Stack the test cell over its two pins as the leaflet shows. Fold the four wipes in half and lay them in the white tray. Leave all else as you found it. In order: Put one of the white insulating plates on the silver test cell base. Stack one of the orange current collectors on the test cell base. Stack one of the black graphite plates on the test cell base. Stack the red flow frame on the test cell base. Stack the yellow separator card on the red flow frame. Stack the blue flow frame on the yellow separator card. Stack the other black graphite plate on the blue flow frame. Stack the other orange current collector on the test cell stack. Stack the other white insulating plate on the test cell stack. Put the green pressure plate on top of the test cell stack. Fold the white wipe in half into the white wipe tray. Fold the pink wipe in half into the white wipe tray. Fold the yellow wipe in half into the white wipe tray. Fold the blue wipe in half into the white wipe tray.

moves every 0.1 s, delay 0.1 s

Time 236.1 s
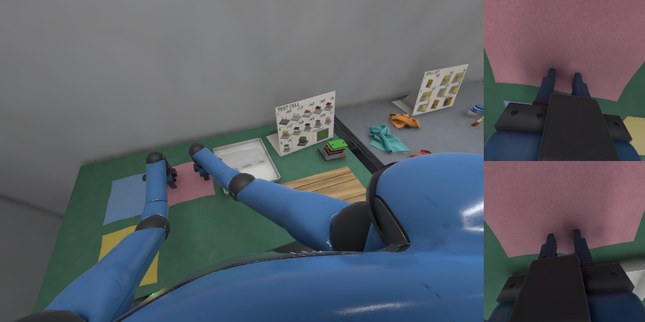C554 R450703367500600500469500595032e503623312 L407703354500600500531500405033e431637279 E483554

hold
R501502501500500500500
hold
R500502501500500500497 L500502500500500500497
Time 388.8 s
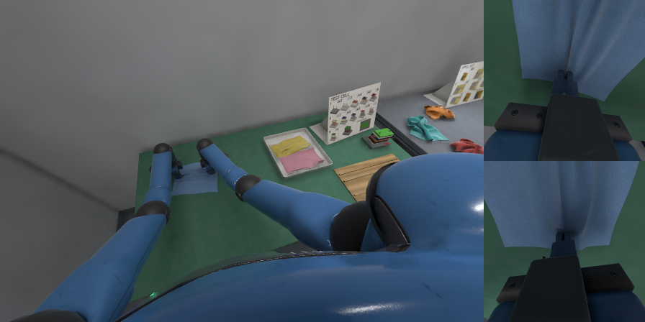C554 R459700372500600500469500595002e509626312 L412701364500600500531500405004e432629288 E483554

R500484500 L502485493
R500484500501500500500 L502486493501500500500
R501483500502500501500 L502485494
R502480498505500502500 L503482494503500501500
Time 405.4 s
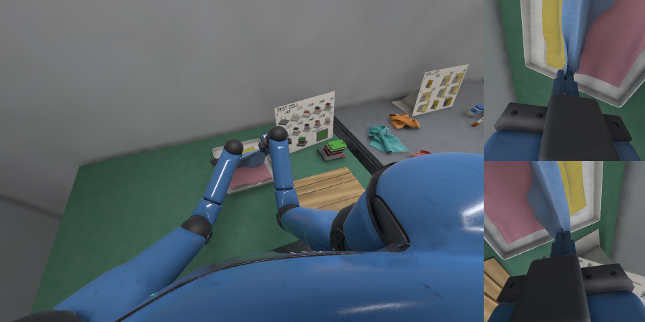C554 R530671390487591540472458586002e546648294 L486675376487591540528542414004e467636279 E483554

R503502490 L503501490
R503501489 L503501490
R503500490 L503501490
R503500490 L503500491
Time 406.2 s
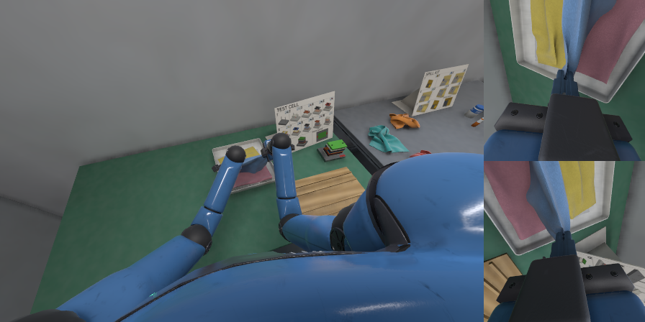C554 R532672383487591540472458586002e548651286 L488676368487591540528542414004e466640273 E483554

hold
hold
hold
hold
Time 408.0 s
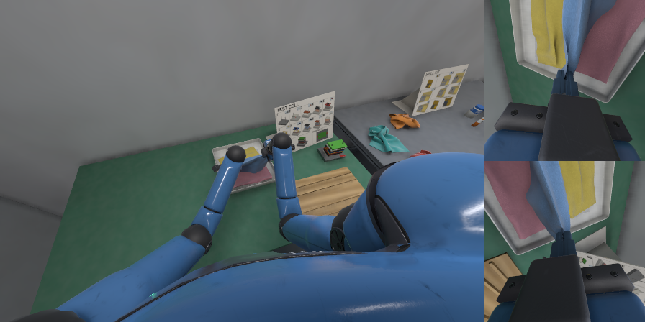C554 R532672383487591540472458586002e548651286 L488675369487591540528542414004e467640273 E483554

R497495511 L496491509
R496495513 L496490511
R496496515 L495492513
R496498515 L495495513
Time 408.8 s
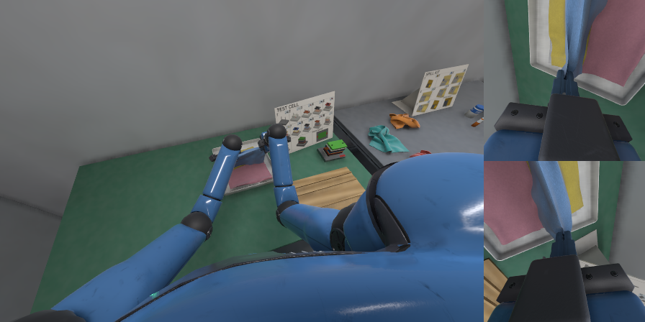C554 R529671395487591540472458586002e546647297 L484671379487591540528542414004e467635281 E483554

R500506500 L498505503
R501506495 L500506498
R502505493 L502507494
R503505492 L503506492
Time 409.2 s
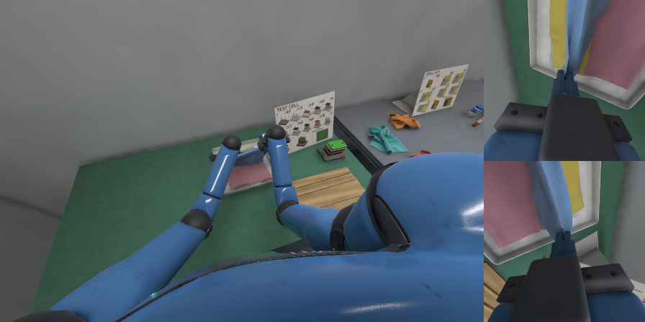C554 R529674394487591540472458586002e546647297 L484674380487591540528542414004e467634282 E483554

R504504490 L503505490
R504504489 L503504488
R503502488 L503502488
R503502488 L503502488
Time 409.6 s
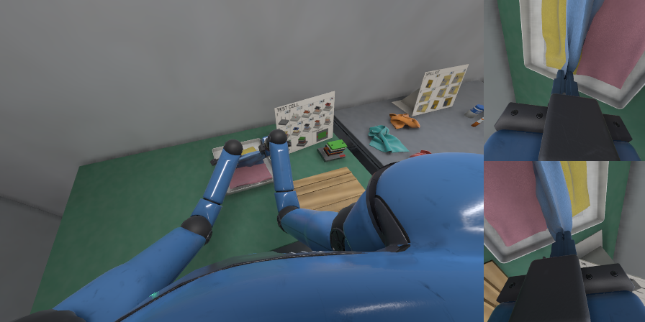C554 R530675390487591540472458586002e547649292 L485676376487591540528542414004e466636279 E483554

R504502488 L503502488
R504503488 L504502488
R504502489 L504503487
R504502489 L504502488
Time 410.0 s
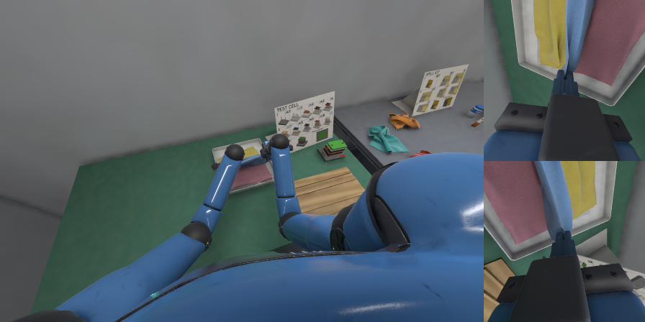C554 R532676385487591540472458586002e548651287 L487677371487591540528542414004e466639275 E483554

R504502488 L503503488
R503502488 L503502488
R503502490 L503502489
R503501493 L503502492
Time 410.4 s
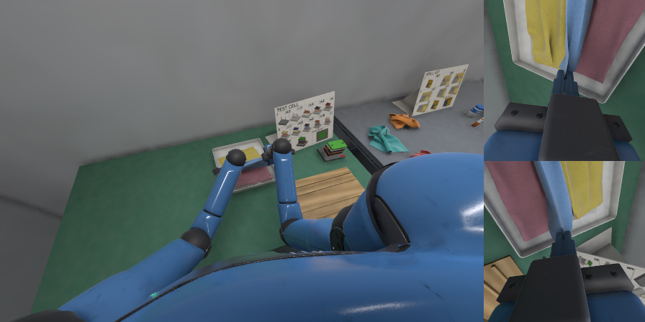C554 R534677380487591540472458586002e549652282 L489678365487591540528542414004e466642270 E483554

R501501496 L502501496
L500500498
R500500500
hold
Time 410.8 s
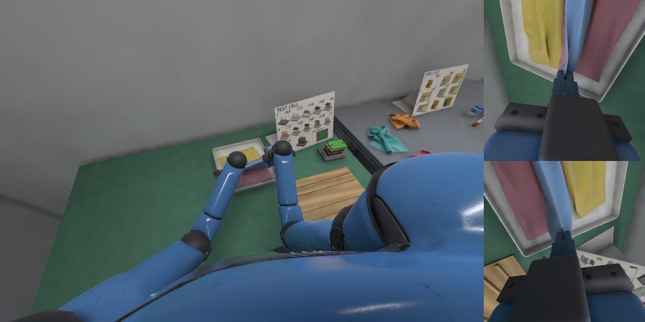C554 R534678379487591540472458586002e549652280 L489679364487591540528542414004e466643269 E483554

hold
L500500500
hold
hold
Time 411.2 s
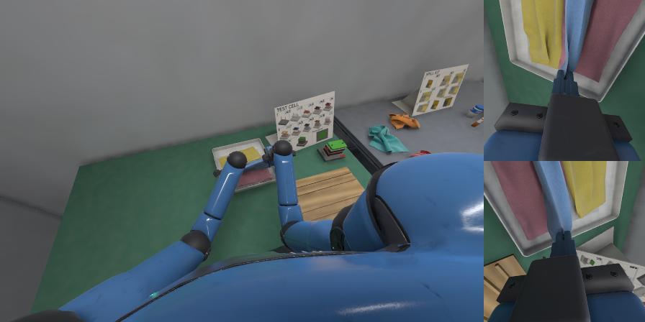C554 R534678379487591540472458586002e549652280 L489679364487591540528542414004e466643269 E483554

hold
hold
hold
R500499500
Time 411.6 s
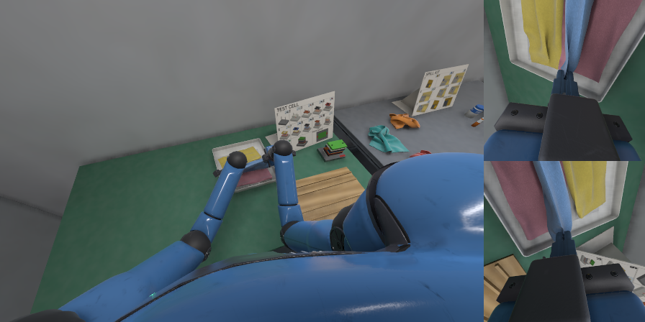C554 R534678379487591540472458586002e549652280 L489679364487591540528542414004e466643269 E483554

R500499501 L499499501
R499497505 L499496503
R497495509 L498494506
R496493512 L497492509
R496492514 L497490511
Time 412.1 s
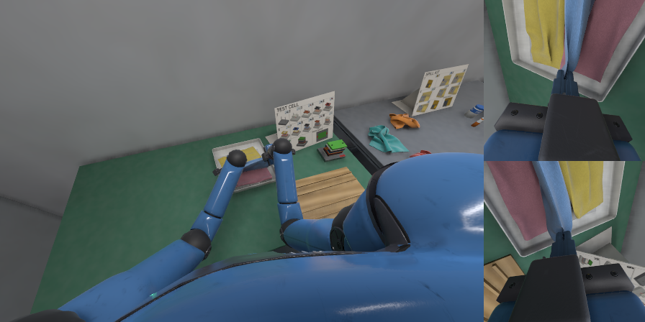C554 R533677381487591540472458586002e548652283 L489677365487591540528542414004e466642270 E483554

R495491514 L497489511
R495491514 L497489511
R496492515 L496490512
R495491515 L496492512
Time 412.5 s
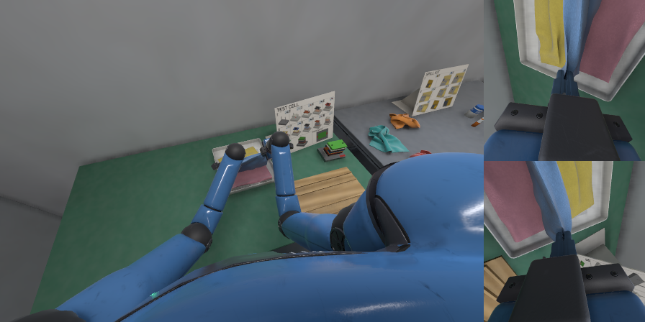C554 R531673387487591540472458586002e547650289 L488673370487591540528542414004e467639274 E483554

R495492515 L496495513
R495494515 L496498514
R495497516 L495500515
R495499516 L495501514
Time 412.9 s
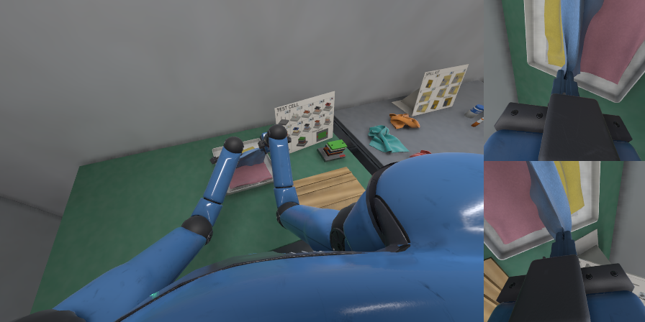C554 R529670394487591540472458586002e546647297 L486671376487591540528542414004e467636279 E483554

R495500515 L497502509
R496501514 L499504504
R498504508 L500506500
R500505502 L501506496
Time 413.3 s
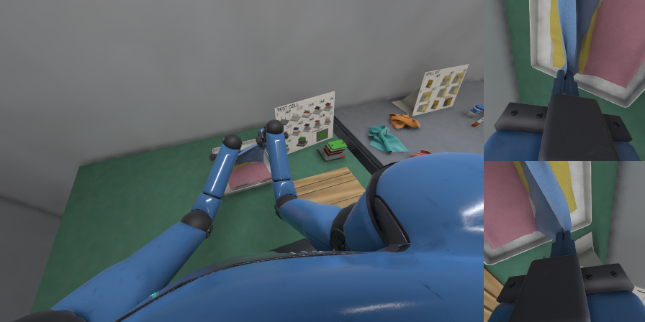C554 R527671400487591540472458586002e545644302 L484672380487591540528542414004e467634282 E483554

R501507497 L502507493
R502507494 L502506492
R503506492 L502505490
R504505491 L503503489
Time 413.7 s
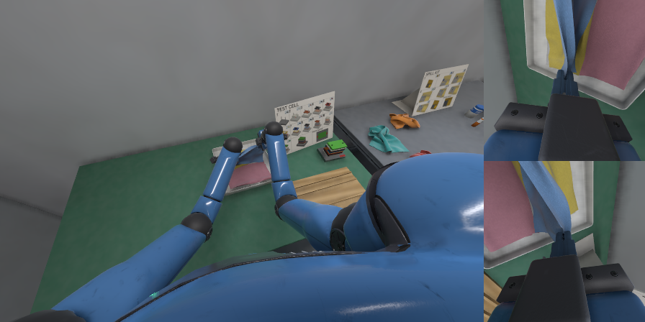C554 R527674400487591540472458586002e545645301 L485675378487591540528542414004e467635280 E483554

R504504489 L503502488
R504502488 L503502488
R504503487 L503502488
R504502488 L503503488
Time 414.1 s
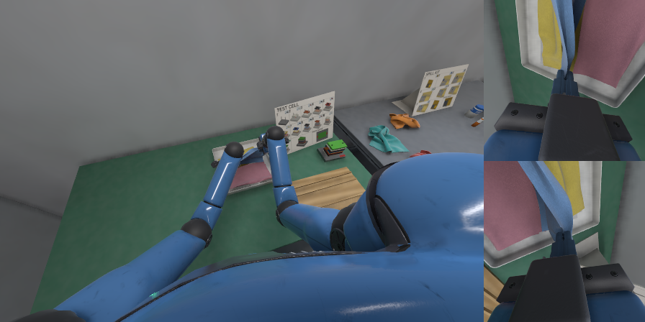C554 R528675395487591540472458586002e546647296 L487676373487591540528543414004e467638276 E483554

R504502488 L503503489
R504503488 L503502489
R504503487 L503502488
R504502488 L503502488
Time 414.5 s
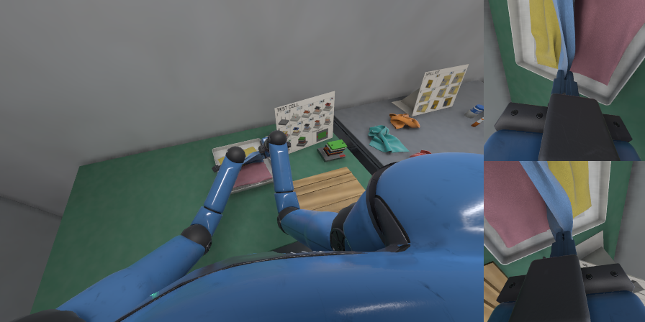C554 R530677390487591540472458586002e547649291 L488678368487591540528542414004e466641272 E483554

R503502490 L503502490
R503502492 L502502493
R502501495 L501501496
hold
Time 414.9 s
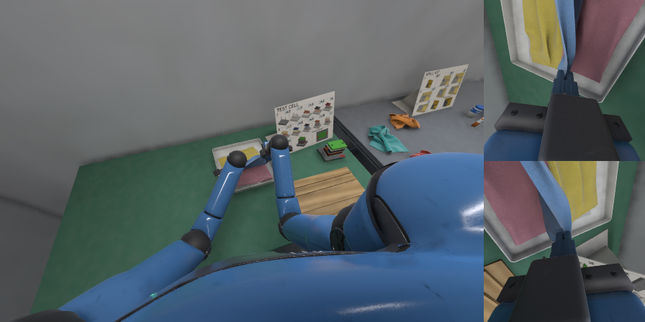C554 R532678385487591540472458586002e548651287 L489679364487591540528542414004e466642269 E483554

R500500499
hold
hold
hold
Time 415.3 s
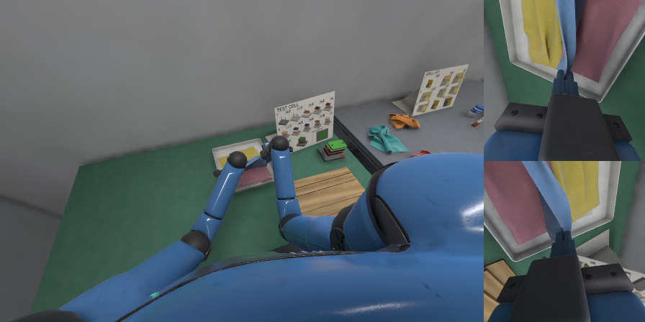C554 R532678384487591540472458586002e548651286 L490679364487591540528542414004e466643269 E483554

hold
hold
hold
hold
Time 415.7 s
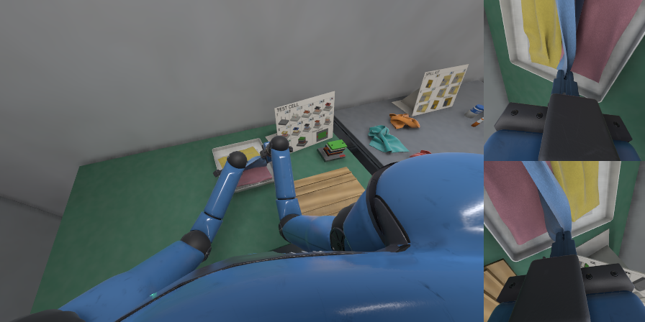C554 R532678384487591540472458586002e548651286 L490679364487591540528542414004e466643269 E483554

hold
hold
L500500500
R501501500 L500501501
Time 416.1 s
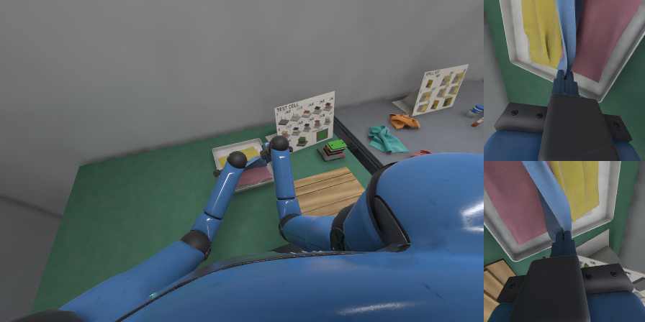C554 R532678384487591540472458586002e548651286 L490679364487591540528542414004e466643269 E483554

R501503500 L499502503
R500504500 L498504506
R500505500 L497506507
R500507500 L497506507
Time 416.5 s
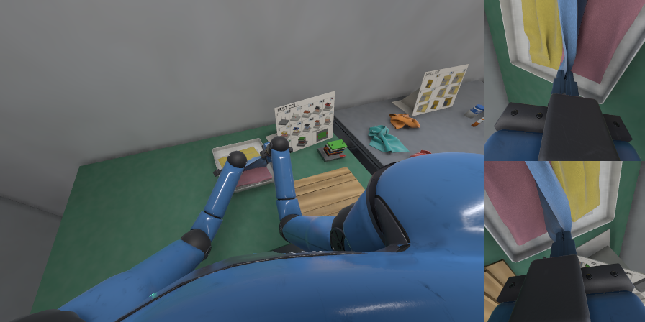C554 R532679385487591540472458586002e548651286 L489680366487591540528542414004e466642270 E483554

R501508498 L498506506
R501508495 L499507504
R502508492 L500508500
R503509490 L501509496
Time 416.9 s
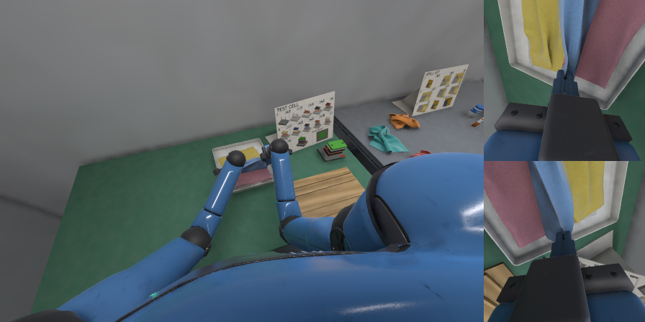C554 R532683384487591540472458586002e548651284 L488683368487591540528542414004e466641271 E483554

R504510489 L502510494
R504511489 L502510494
R503510489 L502510494
R503510489 L502510494
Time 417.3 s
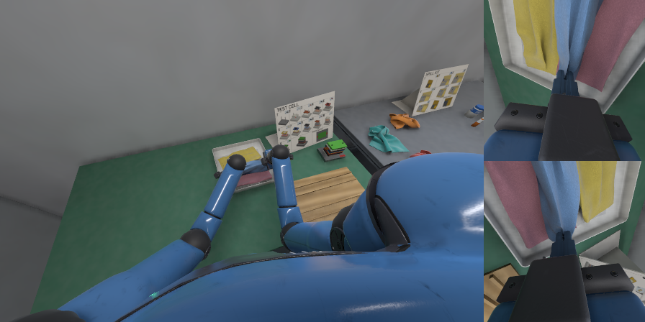C554 R534687379487591540472458586002e549653278 L489687366487591540528542414004e466642269 E483554

R503509490 L502509493
R503509490 L502508493
R503508490 L502507493
R503508490 L502508493
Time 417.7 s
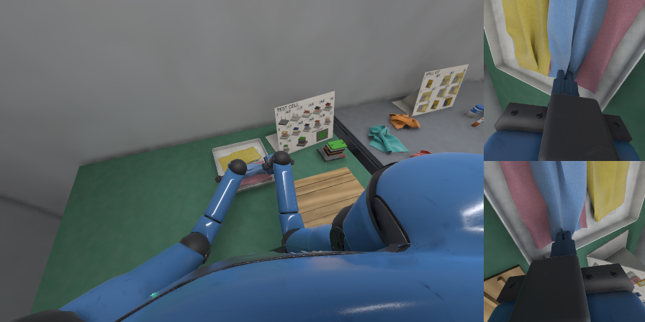C554 R535691375487591540472458586002e550654273 L490692363487591540528542414004e465644267 E483554

R502508491 L502508493
R502508492 L502507493
R503506493 L502506494
R503505493 L502505494
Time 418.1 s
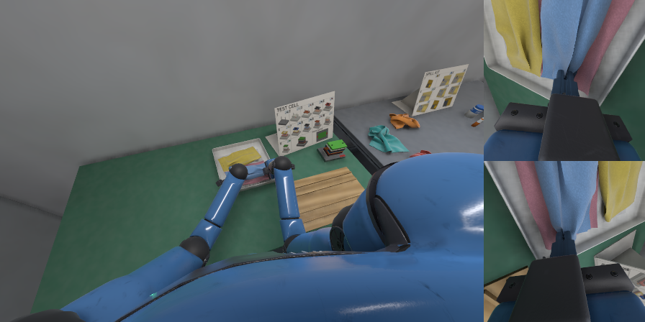C554 R536695371487591540472458586002e550654268 L491695360487591540528542414004e465645264 E483554

R502505494 L501504494
R501504495 L501504495
R501502497
L500501499
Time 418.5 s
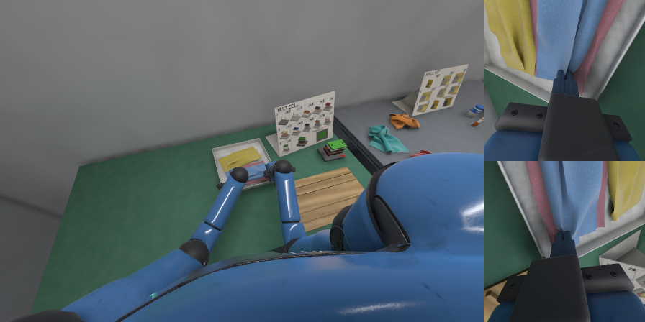C554 R537697368487591540472458586002e550654265 L491697358487591540528542414004e465646262 E483554

R500500499
hold
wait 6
R500500500500500500514 L500500500500500500512
hold
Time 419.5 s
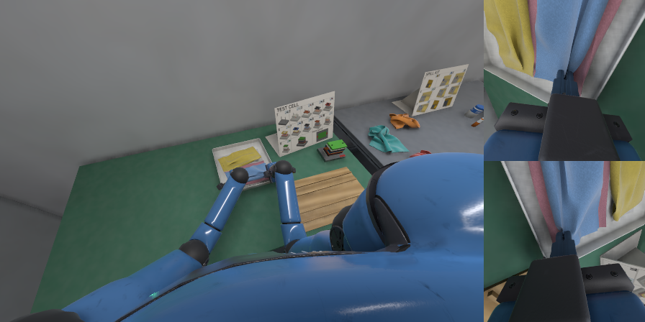C554 R537697368487591540472458586002e550654265 L492697358487591540528542414004e465646262 E483554

hold
hold
hold
hold
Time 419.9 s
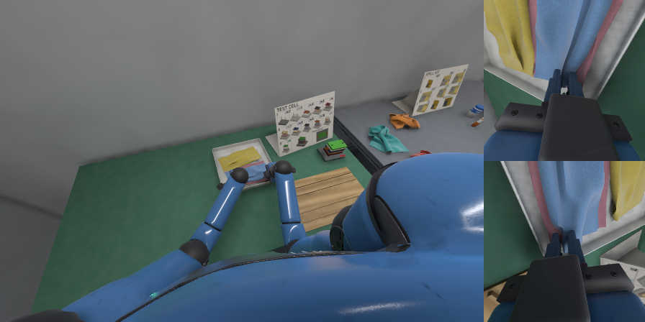C554 R537697368487591540472458586016e550654265 L492697358487591540528542414016e465646262 E483554

L500499499
R500499500
R501498499 L501497498
R501496498 L501495497
R501494496 L502493496
R501492495 L502492494500500500503
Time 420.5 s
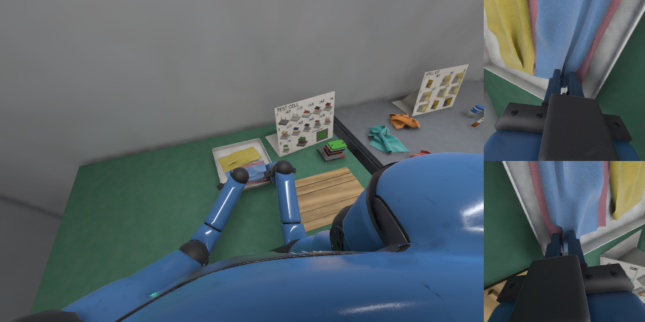C554 R538697367487591540472458586016e550654265 L492696357487591540528542414016e465646262 E483554

R501491495 L502491493
R501490496500500500503 L502491493500500500505
R502488495 L502489492499500500500
R502487494499500500506 L502488491498500500504
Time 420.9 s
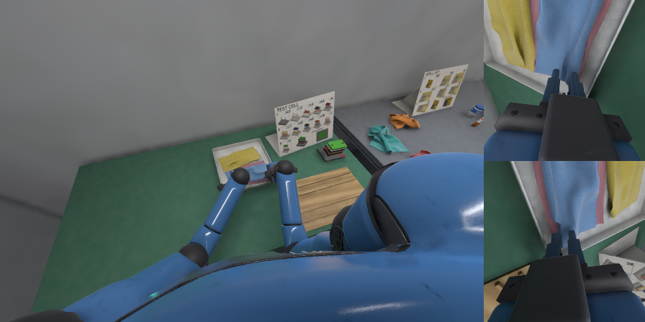C554 R538693365487591540472458586016e550654263 L493692354487591540528542414021e464647260 E483554

R502487494498500500500 L503486491498500499500
R503486494498500499509 L502485490498500499508
R504484493497500499500 L499485487497500499500
R505484491496500499512 L497486484497500499511
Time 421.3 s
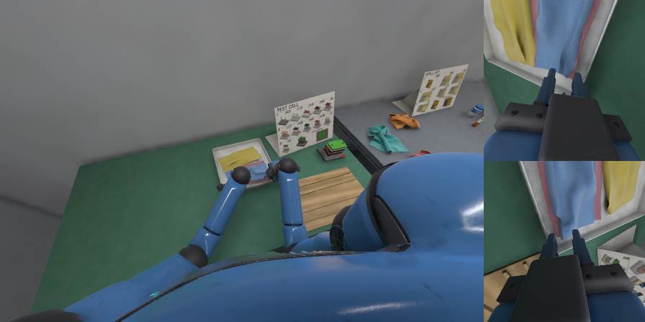C554 R539687363488591538472460587031e550654263 L494687350488592538529540413033e464647259 E483554

R507485490495500499500 L494487483496500499500
R508487490495500498506 L491487482495500499506
R506490492496500498500 L491489485496500499500
R504493495497500499500 L494493489497500499500
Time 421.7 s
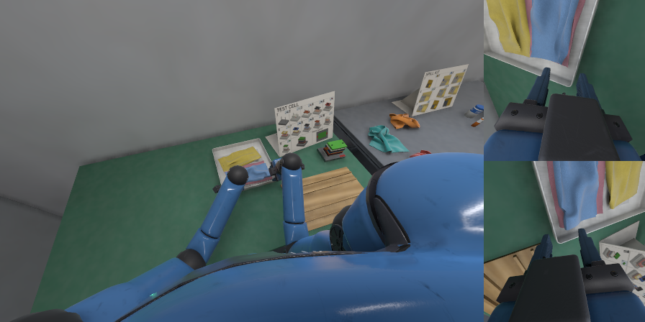C554 R542680359489594532471466590049e550654265 L491680343490594533529534411050e463649256 E483554

R503496497 L497496494
R501498499 L498498497499500500500
hold
L500500500
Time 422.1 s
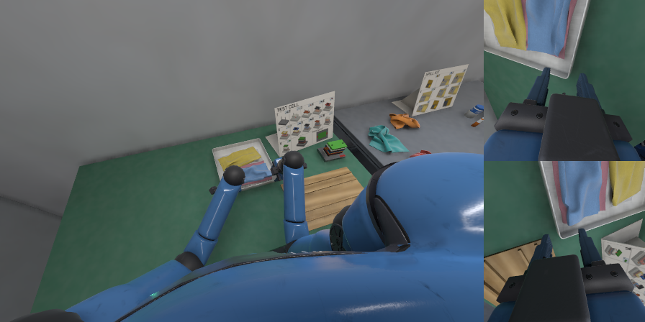C554 R544678357490595530471469590049e551654266 L490678339491595530529531410050e462649255 E483554

hold
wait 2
R500499499500500500503 L498499499500500500503
R499499498 L493499495
R498499496500500500506 L487499490500500500507
